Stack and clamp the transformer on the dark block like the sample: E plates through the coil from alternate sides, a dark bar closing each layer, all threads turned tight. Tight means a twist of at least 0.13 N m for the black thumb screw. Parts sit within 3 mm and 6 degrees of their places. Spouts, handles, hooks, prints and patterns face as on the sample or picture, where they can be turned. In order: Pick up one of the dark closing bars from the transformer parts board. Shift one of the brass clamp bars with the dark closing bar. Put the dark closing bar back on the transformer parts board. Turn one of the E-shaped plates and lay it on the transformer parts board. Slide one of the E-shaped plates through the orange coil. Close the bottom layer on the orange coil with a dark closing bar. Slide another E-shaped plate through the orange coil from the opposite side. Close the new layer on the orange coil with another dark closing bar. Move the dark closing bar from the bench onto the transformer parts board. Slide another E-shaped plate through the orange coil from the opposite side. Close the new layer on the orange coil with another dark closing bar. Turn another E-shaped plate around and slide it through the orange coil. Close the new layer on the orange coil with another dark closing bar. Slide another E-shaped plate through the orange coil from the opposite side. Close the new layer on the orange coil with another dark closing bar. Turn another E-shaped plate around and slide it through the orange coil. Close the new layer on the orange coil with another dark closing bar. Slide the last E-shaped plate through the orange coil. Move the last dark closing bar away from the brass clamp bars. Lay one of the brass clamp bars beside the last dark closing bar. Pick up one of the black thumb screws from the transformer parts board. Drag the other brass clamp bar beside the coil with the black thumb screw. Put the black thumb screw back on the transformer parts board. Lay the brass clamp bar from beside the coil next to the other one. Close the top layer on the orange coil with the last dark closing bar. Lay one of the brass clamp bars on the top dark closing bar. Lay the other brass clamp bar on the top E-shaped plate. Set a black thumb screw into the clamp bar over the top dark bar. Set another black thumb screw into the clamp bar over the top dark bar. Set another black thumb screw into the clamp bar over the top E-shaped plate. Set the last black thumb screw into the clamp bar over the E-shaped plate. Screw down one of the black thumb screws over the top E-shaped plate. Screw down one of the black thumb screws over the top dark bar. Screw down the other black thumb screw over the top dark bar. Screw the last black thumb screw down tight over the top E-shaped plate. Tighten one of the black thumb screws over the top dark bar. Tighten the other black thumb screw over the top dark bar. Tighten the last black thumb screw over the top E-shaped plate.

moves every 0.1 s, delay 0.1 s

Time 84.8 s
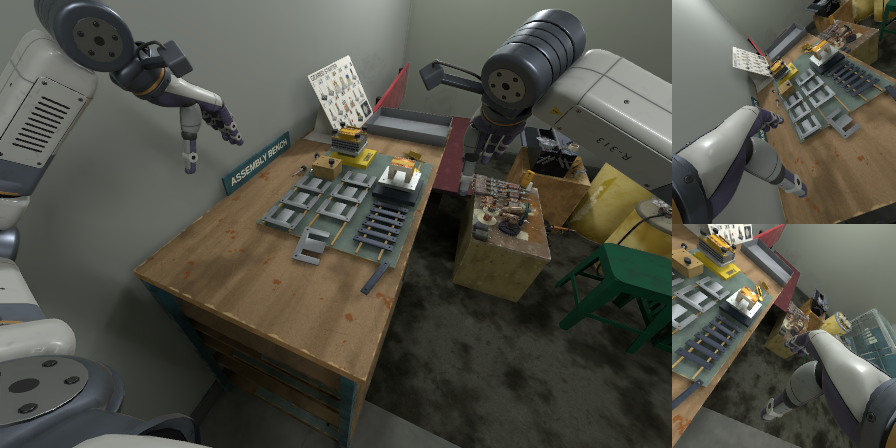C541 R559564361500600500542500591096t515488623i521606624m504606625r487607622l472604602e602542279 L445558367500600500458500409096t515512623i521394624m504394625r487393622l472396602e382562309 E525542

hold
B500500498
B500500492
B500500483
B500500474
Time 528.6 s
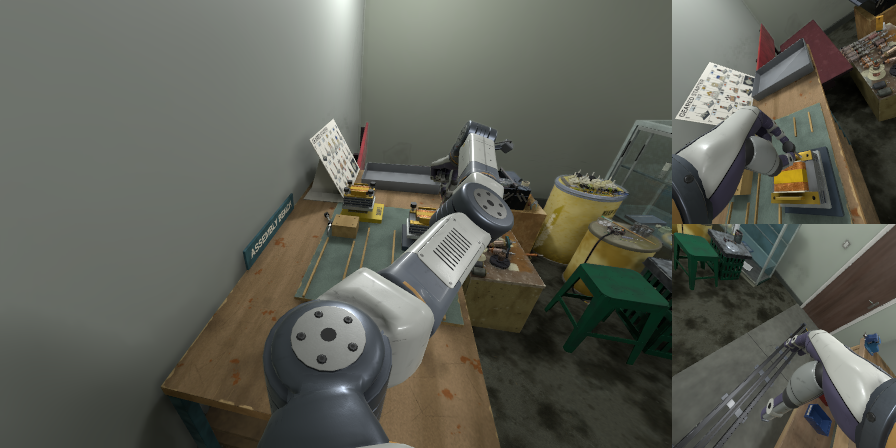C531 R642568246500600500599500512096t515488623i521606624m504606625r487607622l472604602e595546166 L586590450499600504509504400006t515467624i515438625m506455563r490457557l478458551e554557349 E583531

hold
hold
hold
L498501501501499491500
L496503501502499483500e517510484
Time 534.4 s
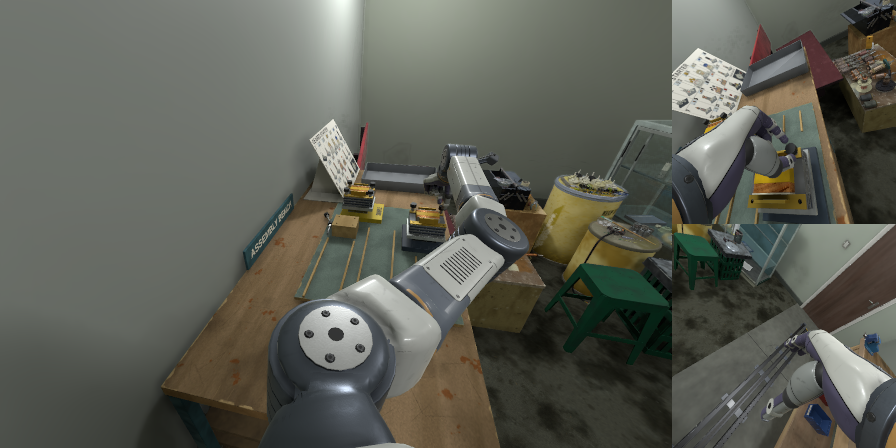C531 R642568246500600500599500512096t515488623i521606624m504606625r487607622l472604602e595546166 L585601450515599506510505401012t515471625i515434626m506455563r490457557l478458551e560565343 E583531

Lt500507500i500495500m500502508r500500504l501502506
Lm500501507r500500504l500501504
Lm500500506r500500502l500500503
Lm500499504r500500502l500500502
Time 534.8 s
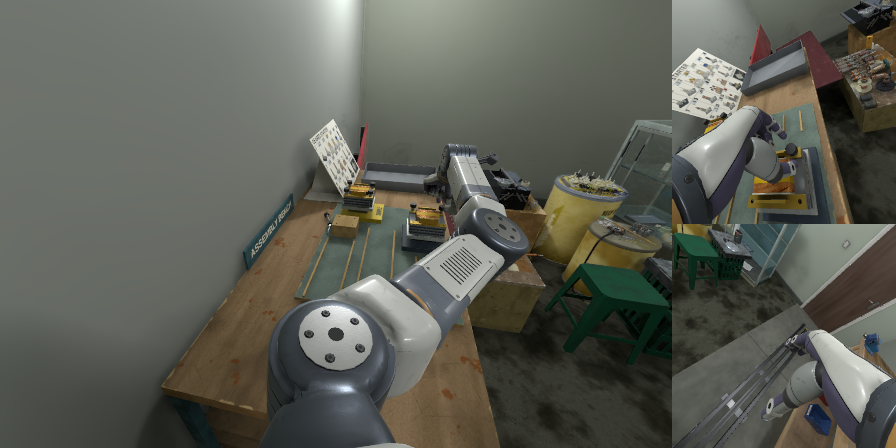C531 R642568246500600500599500512096t515488623i521606624m504606625r487607622l472604602e595546166 L585601450515599506510505401023t515480625i515427625m506457571r490458563l479461557e560565343 E583531

Lr500500502
hold
Lr500501501l500500501
Lr500501501
L500499500t501495500i500504500r500501501
L500491500t500495499i500505499l501500500
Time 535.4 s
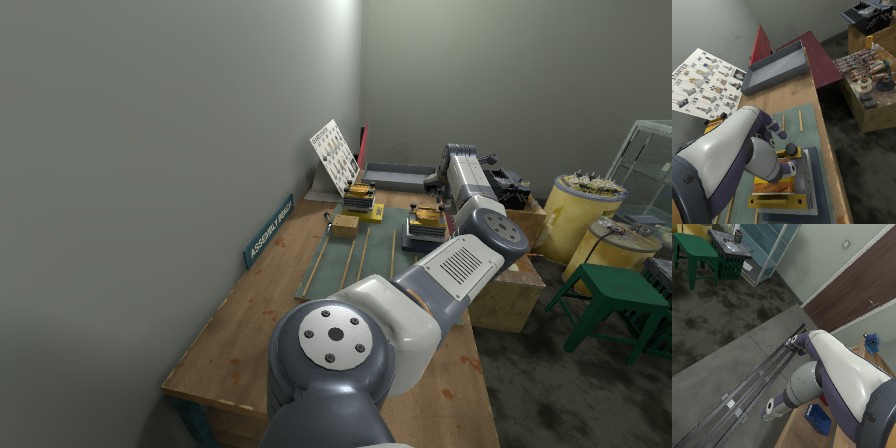C531 R642568246500600500599500512096t515488623i521606624m504606625r487607622l472604602e595546166 L585601450515599506510505401024t515480625i515427625m506456574r490459565l478460559e560565343 E583531

L500481500t500496500i500504500
L499469500501502501500t500495499i500504499
L494462501502503501500t500501500i500499500
L478465506502503502500t500501500i500499500
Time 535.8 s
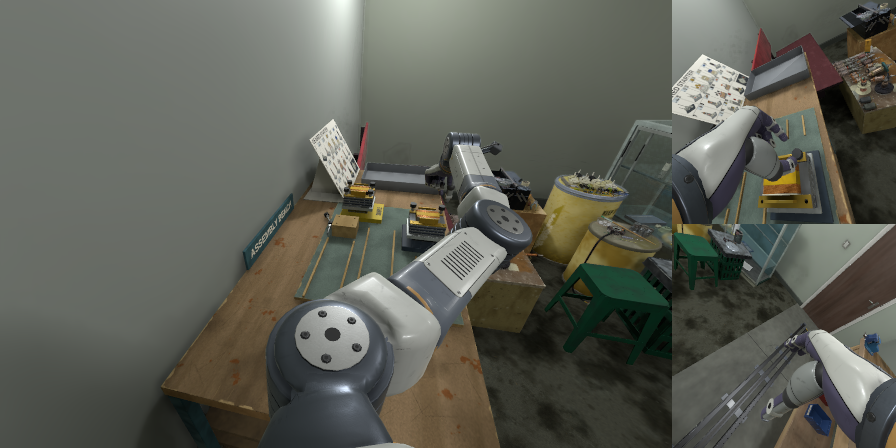C531 R642568246500600500599500512096t515488623i521606624m504606625r487607622l472604602e595546166 L585591450514599507508506400015t515474624i515432625m506456574r490460566l479460559e560562343 E583531

L461475512502504502500i500499501
L450488516502504502500e490490511
L446496517502504502500
L445499517502504502500
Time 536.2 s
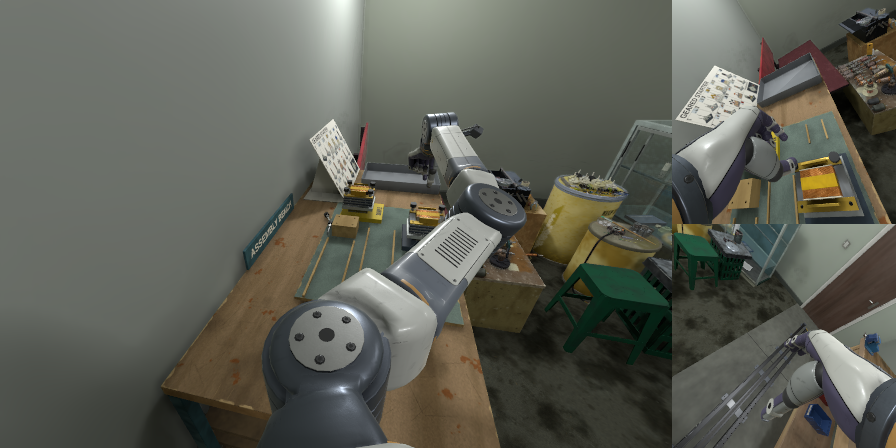C531 R642568246500600500599500512096t515488623i521606624m504606625r487607622l472604602e595546166 L568582455512599509503509400017t515476624i515430626m506456574r490460566l479460559e557555346 E583531

L445499517502504502500
L445500517502504502500
L444501517502504502500
L445500517503504502500e474495517
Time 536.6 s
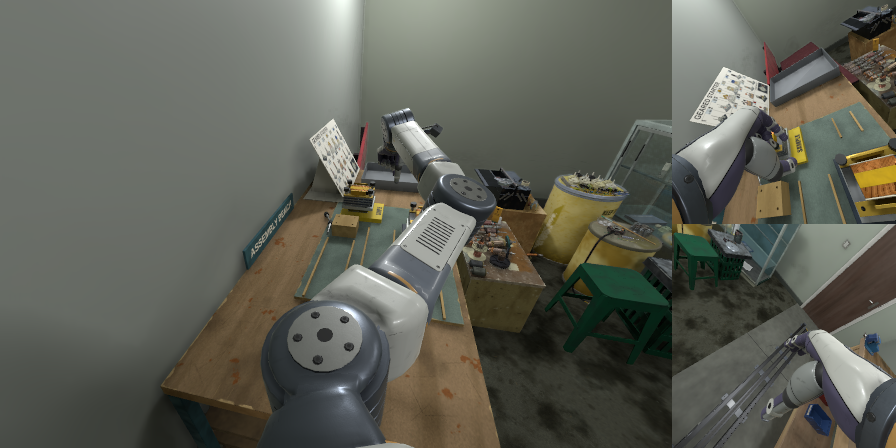C531 R642568246500600500599500512096t515488623i521606624m504606625r487607622l472604602e595546166 L545582462510599511496512401017t515476624i516431626m506456574r490460566l479460559e549554353 E583531

L445500517503504502500e470492519
L446500516503504502500
L446501516502504502500
L446507516502504502500
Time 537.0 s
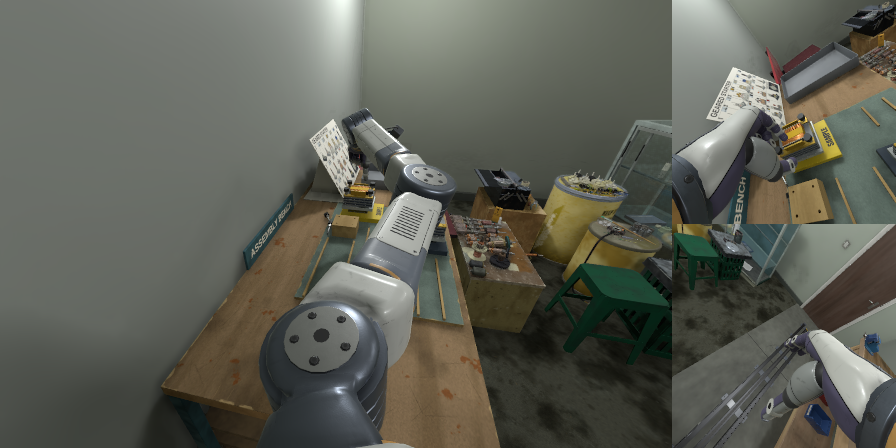C531 R642568246500600500599500512096t515488623i521606624m504606625r487607622l472604602e595546166 L522582469508599514490515402017t515476624i516431626m506456574r490460566l479460559e537552361 E583531

L449516515503504502500
L462530512503504502500
L475541508503504502500
L489545504503503501500
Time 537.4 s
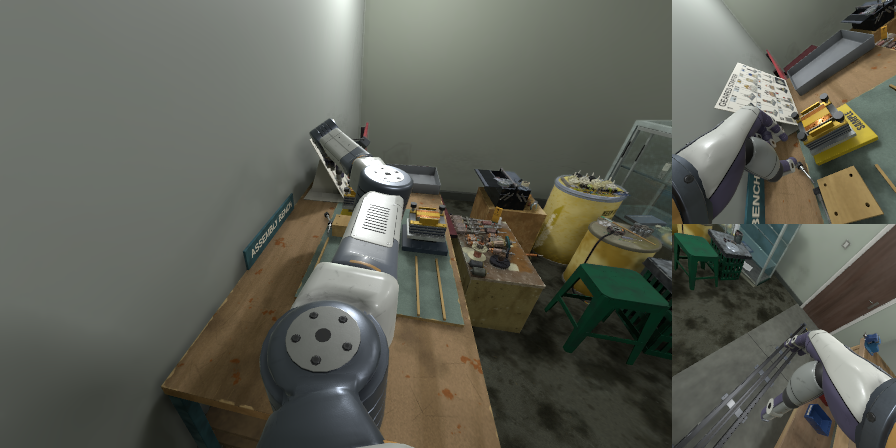C531 R642568246500600500599500512096t515488623i521606624m504606625r487607622l472604602e595546166 L503591475506598517483518403017t515476624i516431626m506456574r490460566l479460559e521555367 E583531

L497543501502502501500e500513499
L501536499501502501500e502509498
L501527499501502501500
L500519499
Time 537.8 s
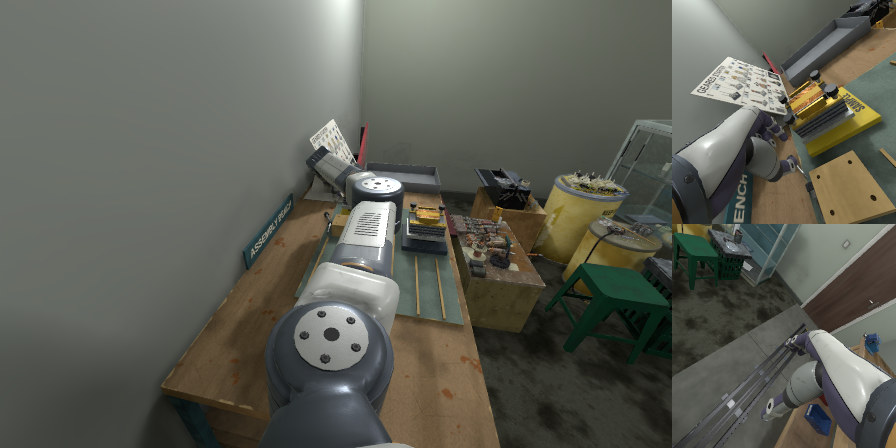C531 R642568246500600500599500512096t515488623i521606624m504606625r487607622l472604602e595546166 L501608476505598520480520404017t515476624i516431626m506456574r490460566l479460559e519560367 E583531

L500512500
L500506500
L500503500
hold
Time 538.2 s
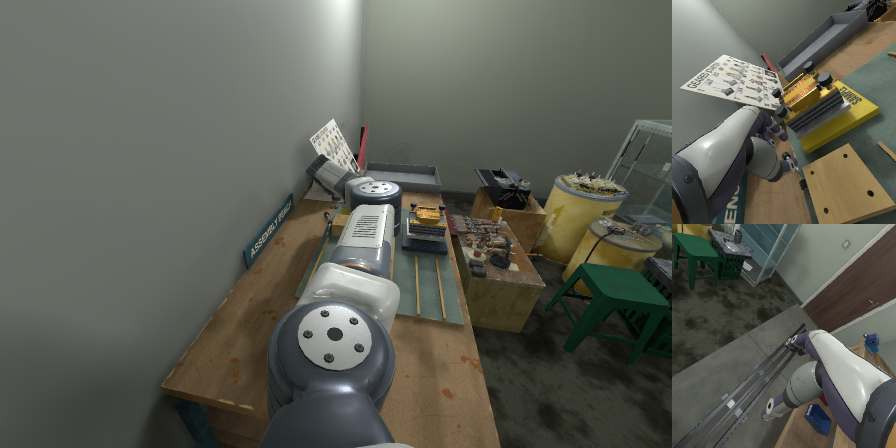C531 R642568246500600500599500512096t515488623i521606624m504606625r487607622l472604602e595546166 L501612476505598520479521404017t515476624i516431626m506456574r490460566l479460559e519562367 E583531

hold
hold
L500506500500500501500
L500512500
L500513500
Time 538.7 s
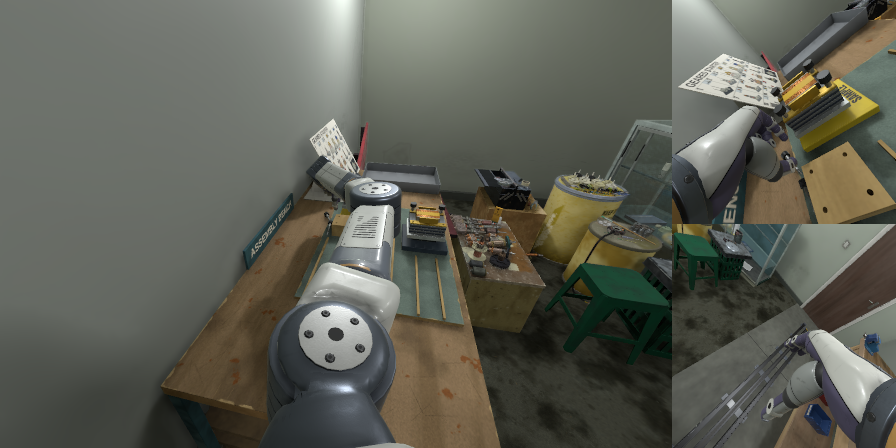C531 R642568246500600500599500512096t515488623i521606624m504606625r487607622l472604602e595546166 L501614476504598520479521404017t515476624i516431626m506456574r490460566l479460559e519562367 E583531

L499513500
L494527498
L487541495
L482542497500501500500
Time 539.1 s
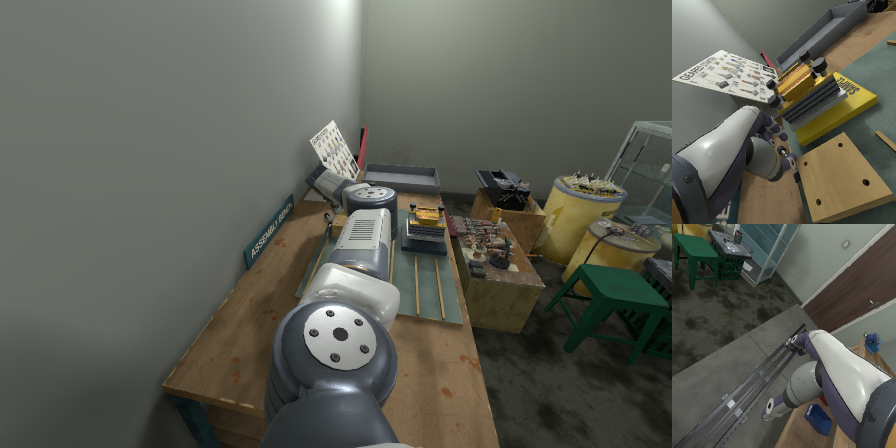C531 R642568246500600501599500512096t515488623i521606624m504606625r487607622l472604602e595546169 L499619476505598521479521404008t520466621i516431626m506456574r490460566l479460559e517565370 E583531

L480538502t492515506
L478536504t490522509e492504502
L477527501t491518505e490502502
L476516492t488528509e492501501
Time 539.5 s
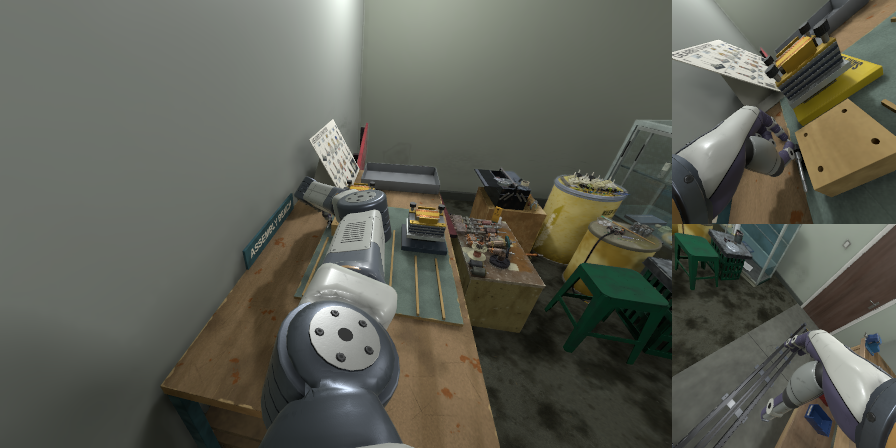C531 R642568246500600500599500512096t515488623i521606624m504606625r487607622l472604602e595546166 L491628472506598520479521405000t523452615i516431626m506456574r490460566l479460559e513567368 E583531

L477512491t489534511
L478506494t498512502
L479501493t501500500
L485501494
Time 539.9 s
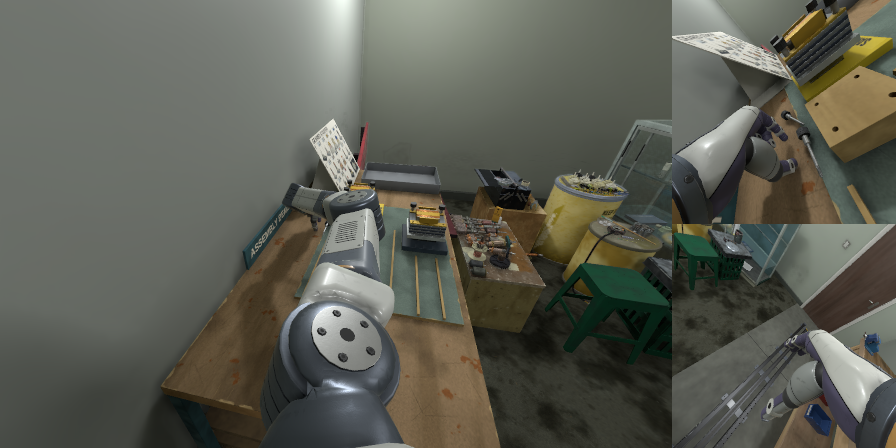C531 R642568246500600500599500512096t515488623i521606624m504606625r487607622l472604602e595546166 L482631469505598520479521405019t515477625i516431626m506456574r490460566l479460559e510567369 E583531

Lt500500499
Lt499500500
Lt499500500
L500498501
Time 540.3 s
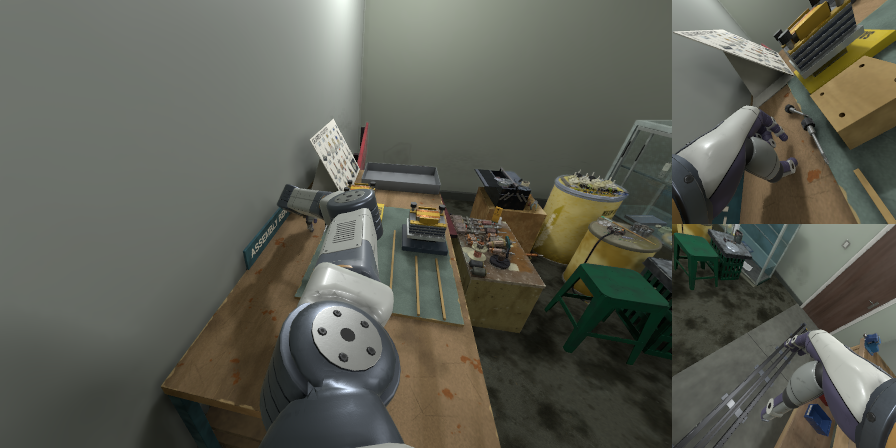C531 R642568246500600500599500512096t515488623i521606624m504606625r487607622l472604602e595546166 L479631468505598520479521405018t515477624i516431626m506456574r490460566l479460559e509567369 E583531

L502490501
L504481502t500499500
L505479501t501499500
L503483501
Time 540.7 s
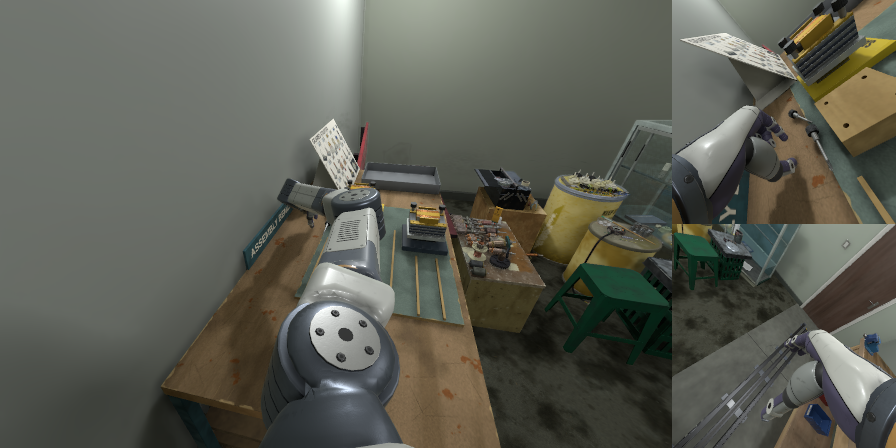C531 R642568246500600500599500512096t515488623i521606624m504606625r487607622l472604602e595546166 L480626468505598520479521405018t514476624i516431626m506456574r490460566l479460559e511566368 E583531

L501491500
hold
hold
hold
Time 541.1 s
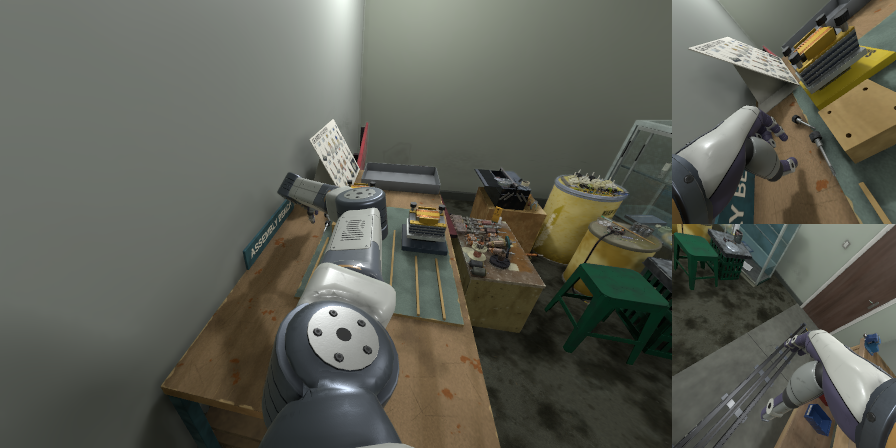C531 R642568246500600500599500512096t515488623i521606624m504606625r487607622l472604602e595546166 L481623468505598520479521405017t515476624i516431626m506456574r490460566l479460559e513566368 E583531

L500496500498496500500t500499500i500502500
L501492501496491499500t500494499i500507499m500500499r500500499
L503492501493484497500t500499500i500502500m500500501r500500501
L504496502490478495500t500499500m500500501
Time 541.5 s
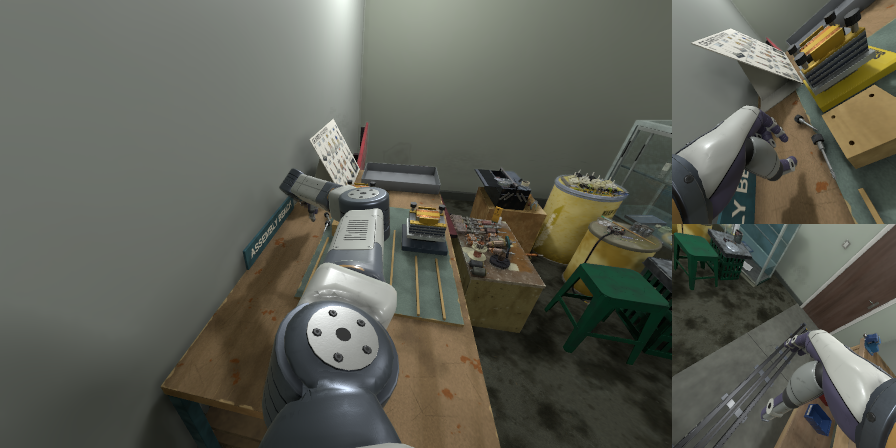C531 R642568246500600500599500512096t515488623i521606624m504606625r487607622l472604602e595546166 L481621468504598517487517402013t515473624i516434625m506456574r490460566l479460559e514565368 E583531

L505500502489473493500m500500501r500500501
L506501502488470491500i499499500
L506502501489469489500
L505502501490468488500
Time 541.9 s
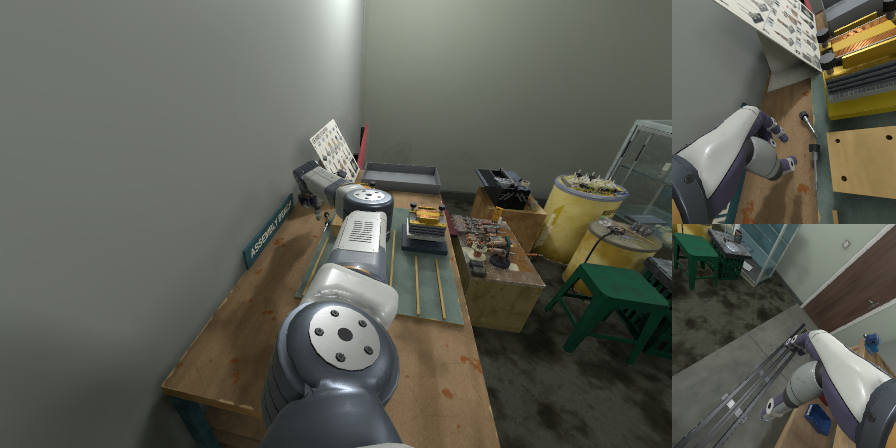C531 R642568246500600500599500512096t515488623i521606624m504606625r487607622l472604602e595546166 L484620468511599503527500404014t515473624i515433626m506456575r490460567l479460559e515566368 E583531

L505502500492468487500
L505502500493468486500
L505502500495470486500
L505502499497472486500
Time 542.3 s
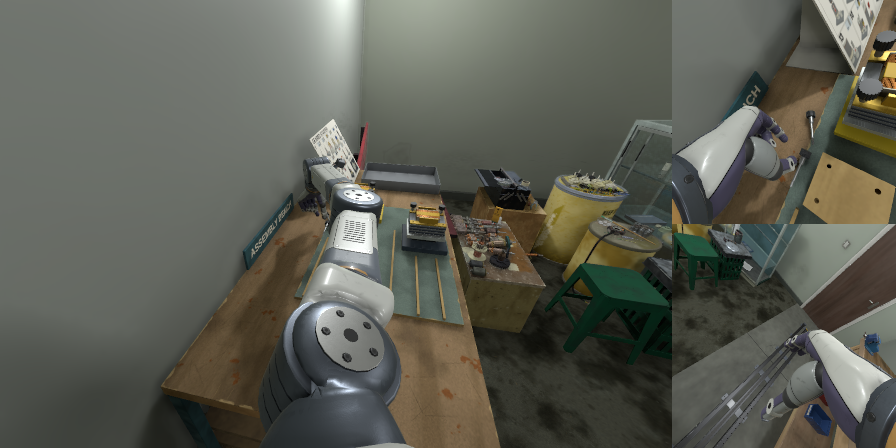C531 R642568246500600500599500512096t515488623i521606624m504606625r487607622l472604602e595546166 L486621468529596501565481426014t515473624i515433626m506456575r490460567l479460559e509566369 E583531

L505502499499474487500
L504502499499478489500
L503502499500482491500
L502503499500486493500
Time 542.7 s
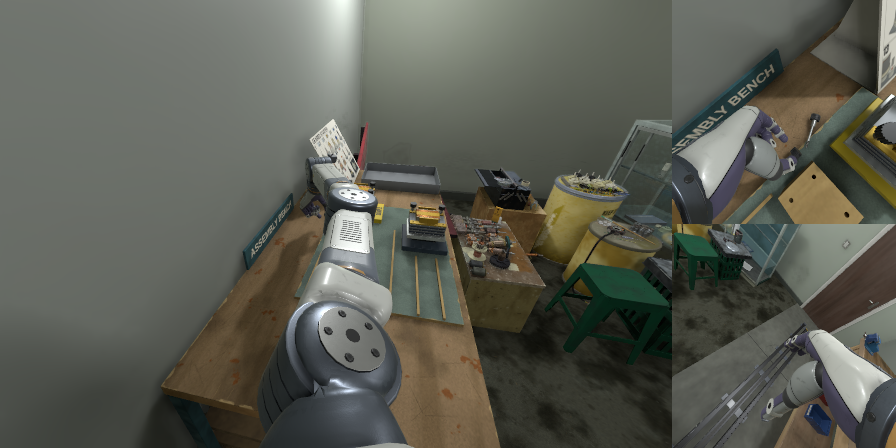C531 R642568246500600500599500512096t515488623i521606624m504606625r487607622l472604602e595546166 L489622468543589512581467452014t515473624i515433626m506456575r490460567l479460559e506566369 E583531

L503505499500491495500
L503507500
L503506500
hold
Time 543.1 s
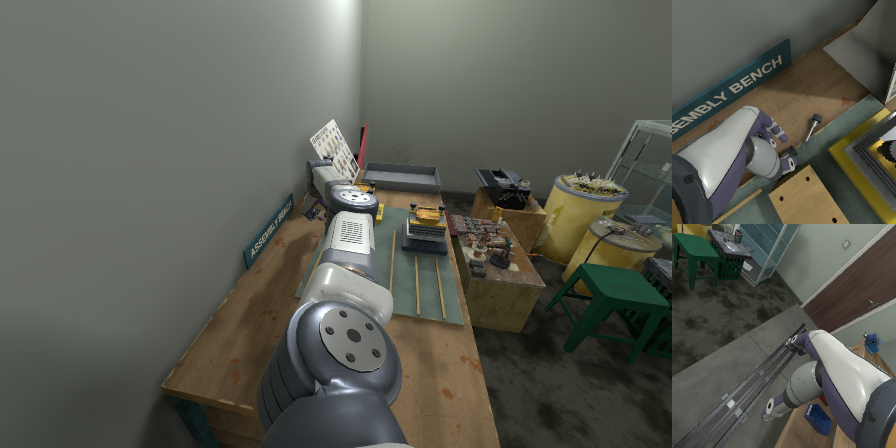C531 R642568246500600500599500512096t515488623i521606624m504606625r487607622l472604602e595546166 L490624468547587517584462461014t515473624i515433626m506456575r490460567l479460559e507567369 E583531

hold
L500500500
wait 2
L501507500
L503513500501499500500
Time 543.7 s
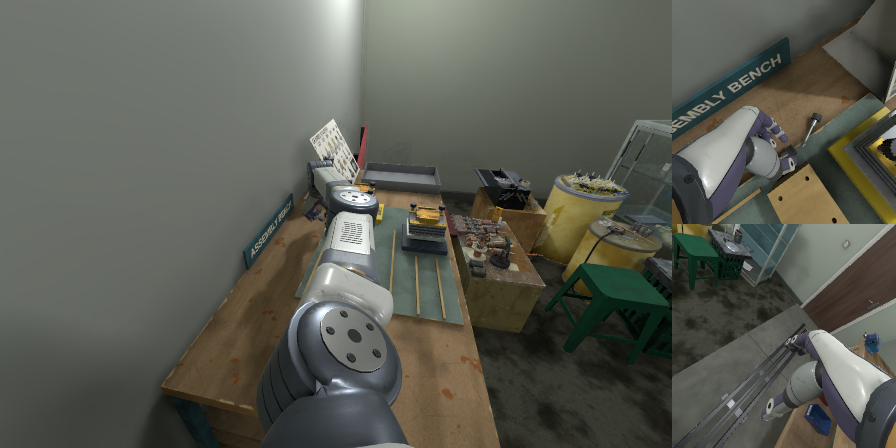C531 R642568246500600500599500512096t515488623i521606624m504606625r487607622l472604602e595546166 L490625468547587517584462461014t515473624i515433626m506456575r490460567l479460559e507567369 E583531

L504513501
L503509501500500500500
L501505500
L501503500
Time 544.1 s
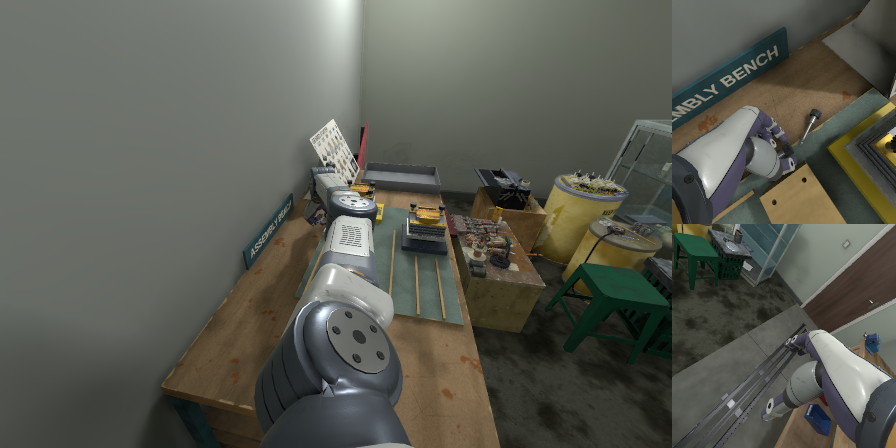C531 R642568246500600500599500512096t515488623i521606624m504606625r487607622l472604602e595546166 L491629469547587517584463461014t515473624i515433626m506456575r490460567l479460559e507570369 E583531

hold
hold
hold
Lt500495500i501506500
hold
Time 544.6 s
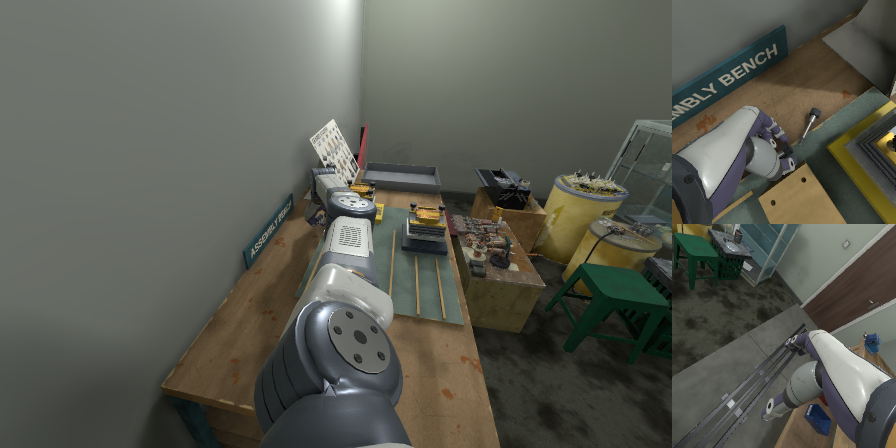C531 R642568246500600500599500512096t515488623i521606624m504606625r487607622l472604602e595546166 L492630469547587518584462461014t515473624i515433626m506456575r490460567l479460559e506570369 E583531

Lt500495500i501506500
Lt500498500i500507500
Lt500497499i500505499m500500499r500500499
Lt501494498i501506497m500500497r500500497l500500498
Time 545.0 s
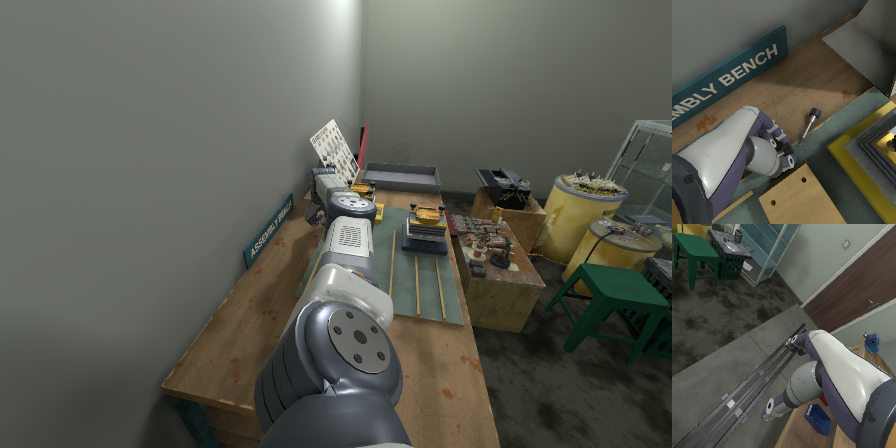C531 R642568246500600500599500512096t515488623i521606624m504606625r487607622l472604602e595546166 L492630469547587518584462461008t515470625i515439627m506456575r490460566l479460559e507570369 E583531

hold
Lt501490498i501507498m500500497r500500497l500500497
Lm500500497r500500497
Lt501492499m500500497r500500497l500500498
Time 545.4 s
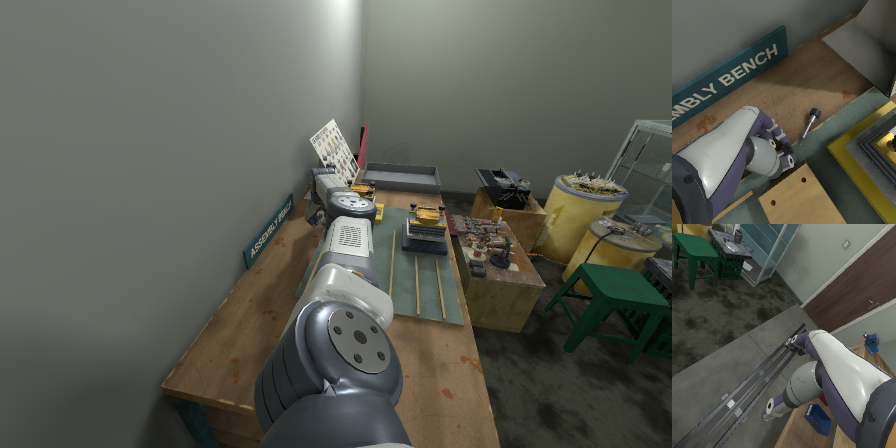C531 R642568246500600500599500512096t515488623i521606624m504606625r487607622l472604602e595546166 L492630469547587518584462461007t515469624i516439625m506456571r490460563l479460556e506570369 E583531

hold
L499498500t500493498i501509498m500500497r500499498l500499498
L498495500
L497491500
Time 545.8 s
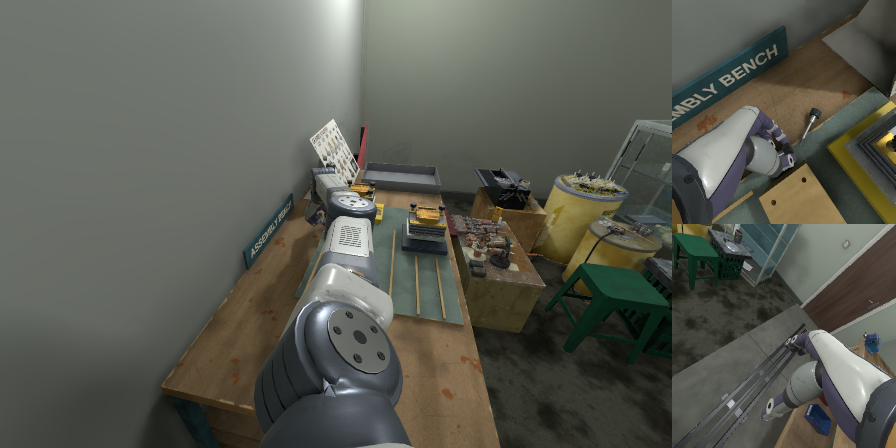C531 R642568246500600500599500512096t515488623i521606624m504606625r487607622l472604602e595546166 L492629469547587517584463461007t515469625i515439626m507456568r490459560l478460554e507570369 E583531

L496486499e505490501
L495484499
L495484499
L496488500
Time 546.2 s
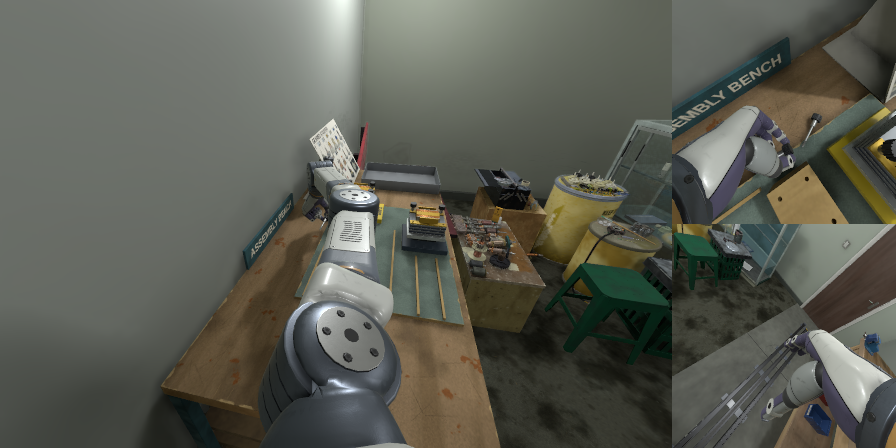C531 R642568246500600500599500512096t515488623i521606624m504606625r487607622l472604602e595546166 L490624468547587518584462461007t514470625i515440626m507456567r490459560l478459554e508567369 E583531

L498494500
hold
hold
hold
L500489500501503501500
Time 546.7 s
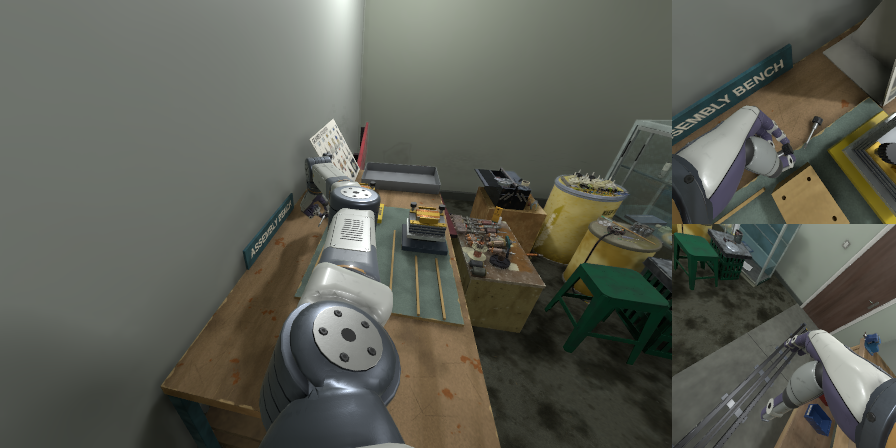C531 R642568246500600500599500512096t515488623i521606624m504606625r487607622l472604602e595546166 L489621468547587517584462461007t514470625i515440626m507456567r490459560l478459554e508565369 E583531

L500477500503507501500
L501463500506513501500
L503454499509519502500t502492498i501507498m500500499r500499499
L512451496512524501500
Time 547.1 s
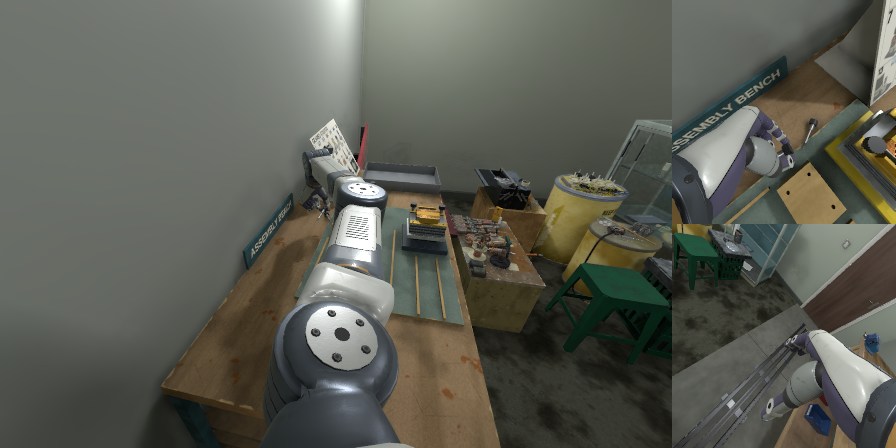C531 R642568246500600500599500512096t515488623i521606624m504606625r487607622l472604602e595546166 L489613468547587516580465452007t514470625i515440626m507456567r490459560l478459554e512562369 E583531

L525455492513526500500
L542471486513527499500
L554489482513528497500
L560500481513528495500e539492483
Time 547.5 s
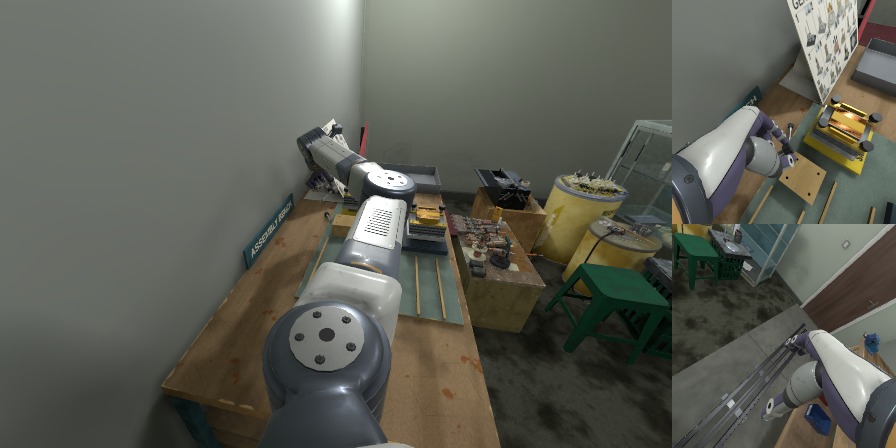C531 R642568246500600500599500512096t515488623i521606624m504606625r487607622l472604602e595546166 L499595465552584514557478421007t515470625i515440626m507456566r490458559l478459554e525556366 E583531

L559502481512527495500e530492487
L553506483510525494500
L545514485509524493500
L530526491507521493500
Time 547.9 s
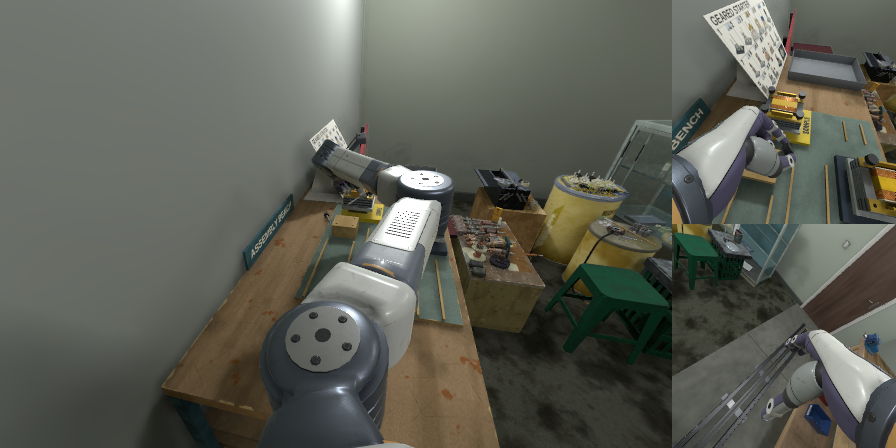C531 R642569246500600500599500512096t515488623i521606624m504606625r487607622l472604602e595546166 L524596457562578506521490403007t515470625i515440626m507456566r490458559l478459554e538555360 E583531

L516535496506519494500
L505537499505516494500
L500533501504514494500
L498526501503511496500
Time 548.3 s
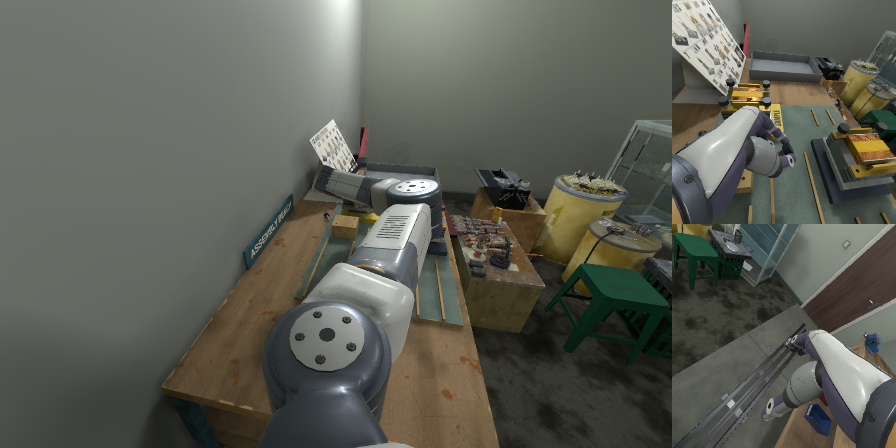C531 R642569246500600500599500512096t515488623i521606624m504606625r487607622l472604602e595546166 L533608453569572494493499400007t515470625i515440626m507456566r490458559l478459554e533559362 E583531

L497520501502508497500
L497514500
L496508501500501500500
L495500501501500506500
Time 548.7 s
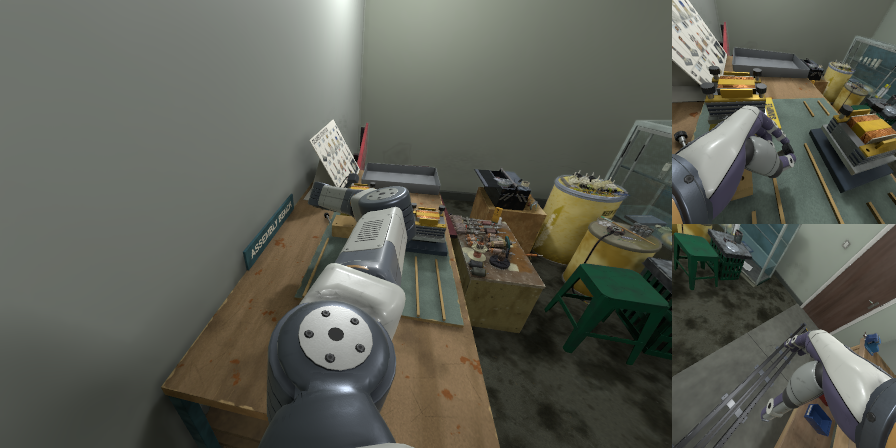C531 R642569246500600500599500512096t515488623i521606624m504606625r487607622l472604602e595546166 L532617454572569488481503402007t515470625i515440626m507456566r490458559l478459554e524564366 E583531

L494493501503500512500
L495487501504500517500
L494485501504500520500e520494494
L493485502505500522500
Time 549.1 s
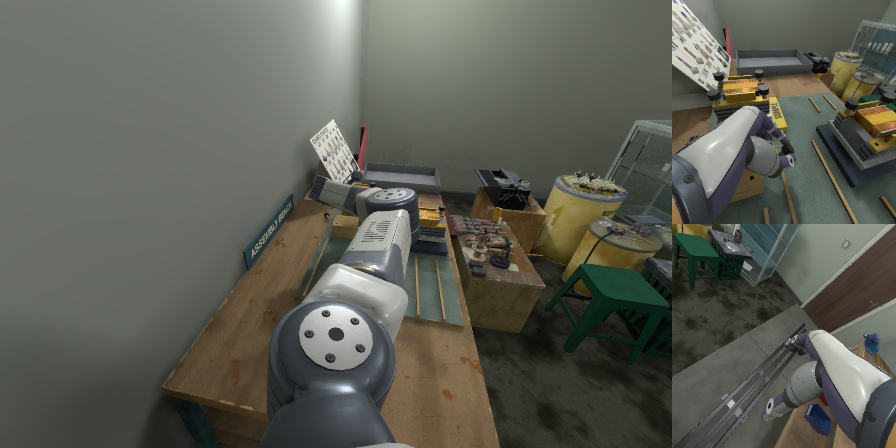C531 R642569246500600500599500512096t515488623i521606624m504606625r487607622l472604602e595546166 L529616454561579490481503402007t515470625i515440626m507456566r490458559l478459554e528564364 E583531

L492486502506500524500
L491488502506500526500
L490490502505500526500
L491493502505500524500
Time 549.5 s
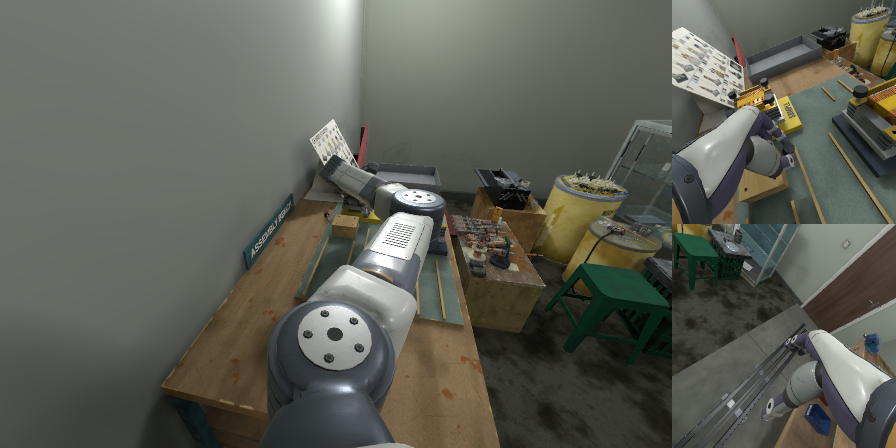C531 R642568246500600500599500512096t515488623i521606624m504606625r487607622l472604602e595546166 L525610455530595497479504402007t516470625i515440626m507456566r490458559l478459554e537564360 E583531

L491496502505500521500
L494499502504500516500
L496500501502500511500
Lt499492498
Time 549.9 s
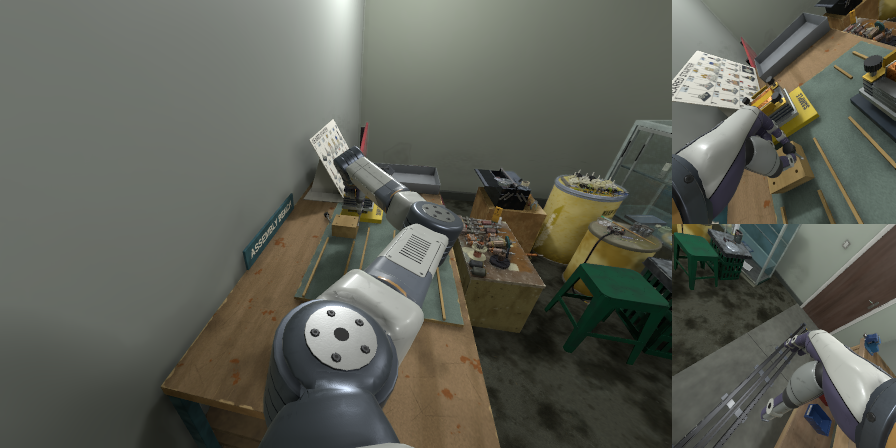C531 R642568246500600500599500512096t515488623i521606624m504606625r487607622l472604602e595546166 L520608456501600504478504402007t516470625i515440626m507456566r490458559l478459554e542569357 E583531

L499500500
hold
hold
L507495496501499500500t501488497i502511497
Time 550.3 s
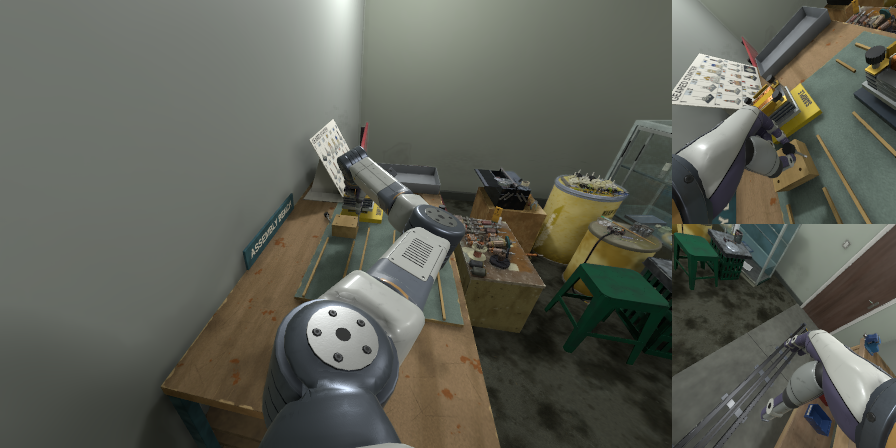C531 R642568246500600500599500512096t515488623i521606624m504606625r487607622l472604602e595546166 L519608457496600504478504403007t515469625i515440626m507456566r490458559l478459554e542570356 E583531

L514489490501497500500t501484496i502514495m500500498r500500498l500499499
L522484479501495500500m500499498r499499498l500499498e529496480
L527482470501493499500i502515495m500499498
L534480468501491498500m500499498r500499498
